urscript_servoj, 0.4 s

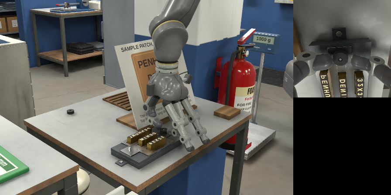R joints 41 37 35 128 -56 32 -112, 464 -64 34, 0 0 -100, -73 68 0, 27, tips 0 -27 158, 30 124 157, 0 24 160, -30 124 157. Torso joints 791. Base. Camera 418 760 446, 11 -93 -35, -99 -12 1
servoj([0.7121, 0.6509, 0.6148, 2.2404, -0.9822, 0.5661, -1.9617])
rq_move(210)
set_thumb([0.000, -0.027, 0.158])
set_index([0.030, 0.124, 0.157])
set_middle([0.000, 0.024, 0.160])
set_ring([-0.030, 0.124, 0.157])
set_torso([0.791])
set_base([0.000, 0.000, 0.0000])

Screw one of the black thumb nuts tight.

servoj([0.7580, 0.6630, 0.6677, 2.2423, -1.0335, 0.5985, -2.2116])
rq_move(209)
set_thumb([0.000, -0.026, 0.158])
set_index([0.030, 0.124, 0.158])
set_base([0.000, 0.000, -0.0001])
